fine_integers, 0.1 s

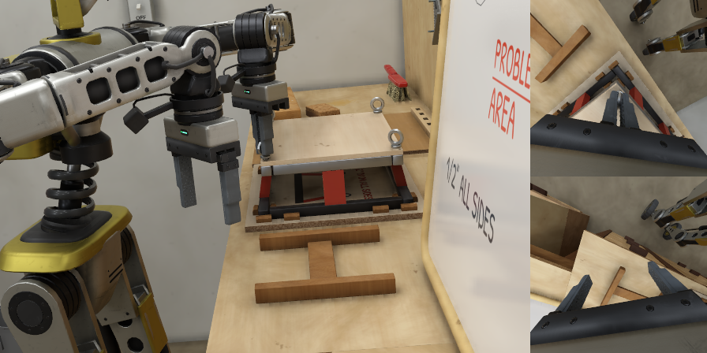R 360 -301 163, 0 0 -100, -77 64 0, 99. L 344 81 141, 0 0 -100, -76 65 0, 7. Base. Camera 694 -1250 492, -25 93 -28, 97 23 -10
36000,-30079,16330,13250,-28443,44,9892,34358,8117,14101,-13173,28506,25,670,0,0,0

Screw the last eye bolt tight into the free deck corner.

35991,-30083,16299,13251,-28440,37,9892,34357,8118,14001,-5346,30941,19,0,-1,-1,2
